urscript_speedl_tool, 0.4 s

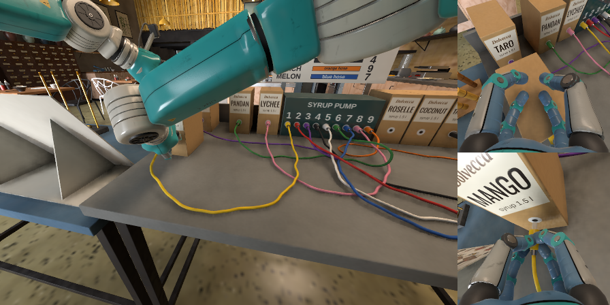R -170 185 413, -16 56 81, 23 82 -52, 6, tips 0 -2 120, 6 0 121, 0 17 122, -16 0 122. L -153 54 509, 56 57 60, 80 -58 -19, 26, tips 0 20 123, 20 0 123, 0 -20 123, -19 0 123. Base. Head -9 28. Camera 246, 0 46 89, 100 0 0

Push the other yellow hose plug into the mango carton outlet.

speedl(in_tool([0.016, -0.016, 0.026, -0.02, 0.00, -0.01]), a=5) # right
rq_move(255) # right
set_thumb([0.000, 0.000, 0.000]) # right
set_index([0.000, 0.000, 0.000]) # right
set_middle([0.000, 0.000, 0.000]) # right
set_ring([0.000, 0.000, 0.000]) # right
speedl(in_tool([0.000, 0.000, 0.000, 0.00, 0.00, 0.00]), a=5) # left
rq_move(187) # left
set_thumb([0.000, 0.000, 0.000]) # left
set_index([0.000, 0.000, 0.000]) # left
set_middle([0.000, 0.000, 0.000]) # left
set_ring([0.000, 0.000, 0.000]) # left
set_base([0.000, 0.000, 0.000])
set_head([0.00, 0.00])
